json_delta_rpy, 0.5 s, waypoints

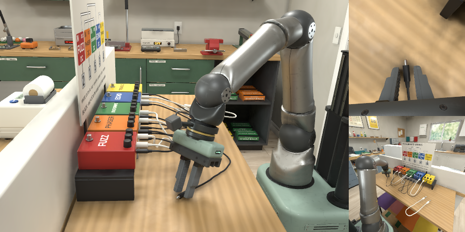R 463 360 18, 26 22 -94, 65 -76 0, 21. Camera 536 941 409, -7 -93 -35, -100 7 3

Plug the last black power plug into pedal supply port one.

{"arm": {"position": {"x": 0.0, "y": 0.0, "z": 10.0}, "grip": 0.00}}
